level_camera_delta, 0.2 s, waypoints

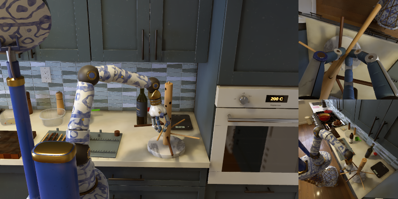R 73 719 1318, 20 98 -6, -94 21 28, 6, tips 0 -15 147, 5 6 146, -8 6 145. Base. Camera 906, 1 38 92, 100 -1 0

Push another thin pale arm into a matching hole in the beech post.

R500502503500500500494t500506497i495495497m504497498 B500500500
